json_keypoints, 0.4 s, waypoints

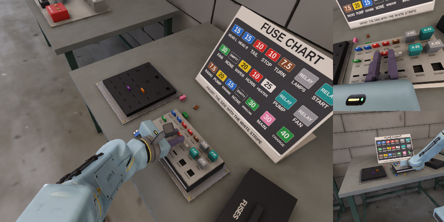R 470 307 70, 95 0 -32, -1 -100 -1, 17. Base. Camera 253 67 585, 37 51 -78, 82 -57 2
{"arm": {"points": [356.3, 307.0, 108.5, 470.1, 325.3, 70.1, 469.8, 287.9, 69.6]}, "base": [0.0, 0.0, 0.000]}

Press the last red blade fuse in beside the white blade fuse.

{"arm": {"points": [356.1, 306.3, 104.9, 469.9, 320.6, 67.0, 469.9, 292.6, 66.8]}, "base": [0.0, 0.1, 0.000]}
